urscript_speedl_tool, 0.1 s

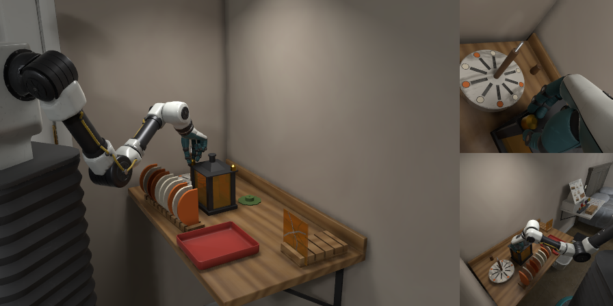R -145 492 1492, 1 100 -1, 47 1 88, 24, tips 14 27 125, 24 66 126, 6 66 125, -10 41 63, -22 39 58. Base. Camera 666, 0 30 95, 100 1 0

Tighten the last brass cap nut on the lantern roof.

speedl(in_tool([0.000, 0.004, -0.001, -0.03, -0.03, -1.91]), a=5)
rq_move(191)
set_thumb([0.000, 0.000, 0.000])
set_index([0.000, 0.000, 0.000])
set_middle([0.000, 0.000, 0.000])
set_ring([0.000, 0.000, 0.000])
set_little([0.000, 0.000, 0.000])
set_base([0.000, 0.000, 0.00])
